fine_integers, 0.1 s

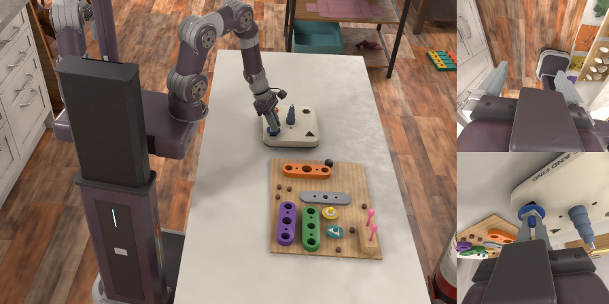R 300 -453 79, -9 -42 -90, 98 -21 0, 14. L 435 354 287, 0 0 -100, 0 -100 0, 94. Base. Camera -1220 -594 1219, 75 16 -64, 22 -98 1
29956,-45300,7899,21910,17767,-4977,1353,43523,35388,28748,31411,-1,-33,9400,0,0,0

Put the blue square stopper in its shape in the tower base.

30003,-45329,7626,21999,17685,-5008,750,43559,35367,28739,31422,-1,-29,9400,-2,17,2
